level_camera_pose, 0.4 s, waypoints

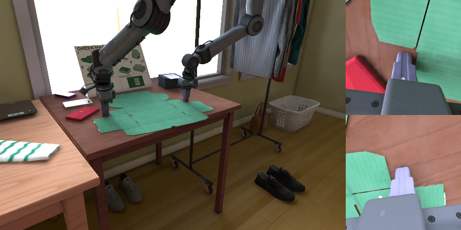R 76 415 1212, -7 99 13, 88 0 48, 0. L -303 416 997, -6 99 12, 47 14 -87, 0. Base. Camera 429, 1 39 92, 100 -1 0
R519604553493599513588500548000 L424604499494599512547514413000 B500500500

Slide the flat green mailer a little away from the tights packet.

R519606553494599512587499549000 L424606499493599512547514413000 B499500500
